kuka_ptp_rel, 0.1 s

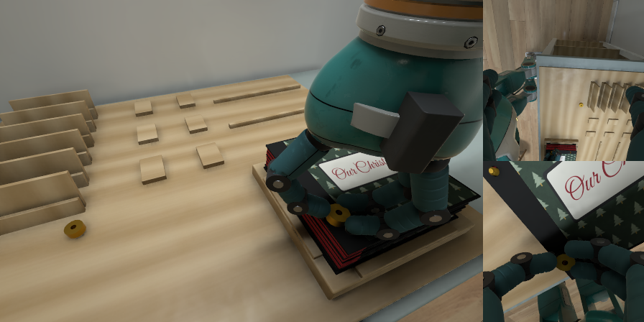R joints 79 61 -85 141 73 -78 -140, 265 -153 67, 0 1 -100, -54 -84 -1, 9, tips 0 -15 129, 12 9 130, -12 13 130. L joints 111 106 -73 126 -59 102 47, 289 343 354, 1 0 -100, 100 0 1, 126, tips 0 75 145, 12 -74 147, -12 -74 147. Torso joints 482. Base. Head -22 42. Camera 186 -31 243, 69 -28 -67, -37 -93 0

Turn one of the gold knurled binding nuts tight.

R: PTP_REL {A1 -1.01, A2 -0.16, A3 1.10, A4 0.18, A5 -0.46, A6 -0.98, A7 12.29}
R: GRIP(0.0)
R: SET_thumb({thumb_x 0.0, thumb_y 2.1, thumb_z -0.4})
